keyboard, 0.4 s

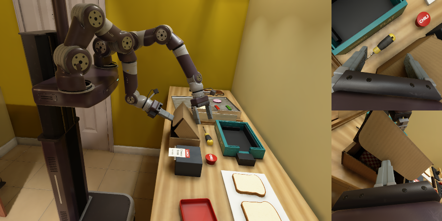R 54 471 934, 90 44 -6, 29 -69 -66, 0. L 235 486 963, 30 89 -33, -75 0 -66, 94. Base. Camera 606, 2 42 91, 100 -6 0

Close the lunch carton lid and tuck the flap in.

R> d8 f4 s1 l1 L> a48 r54 w3
